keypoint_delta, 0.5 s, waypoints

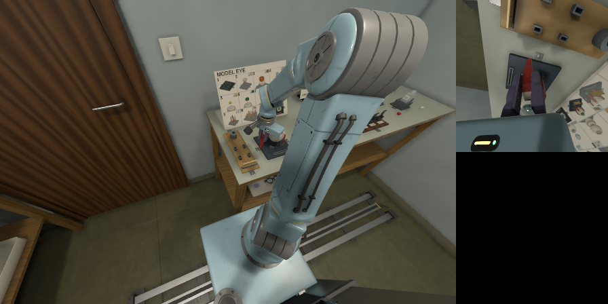R 147 480 475, -1 100 -2, -76 0 65, 15. Base. Camera 601, 0 78 63, 100 0 0

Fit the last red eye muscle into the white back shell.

R555512516504500511503500492 B500500500
